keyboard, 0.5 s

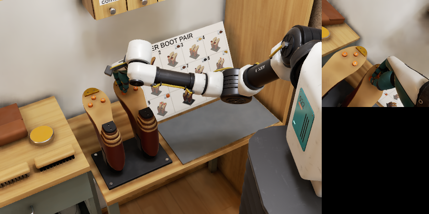R -171 913 1087, 0 100 0, -61 0 79, 0, tips 15 38 124, 16 55 126, 6 43 74, -10 40 66, -21 39 59. Base. Camera 1912, -3 68 73, 100 4 0

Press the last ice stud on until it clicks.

> d2 f23 s1 thumb 0 1 0 index 0 0 -1
